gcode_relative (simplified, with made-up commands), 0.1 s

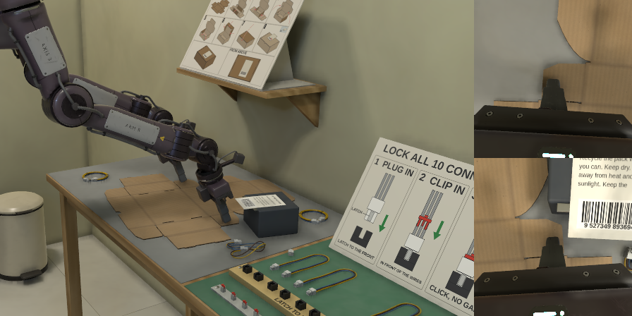R 572 -205 820, 35 1 -94, 1 -100 0, 0. L 573 135 820, 35 1 -94, 1 -100 0, 0. Base. Camera -36 -1549 1452, 41 86 -30, 91 -42 3

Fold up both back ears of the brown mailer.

T1 G91 G1 X-4.4 Y3.3 Z-0.3
T2 G91 G1 X-4.4 Y3.2 Z-0.3 A0.0 B0.0 C0.0 S0.1
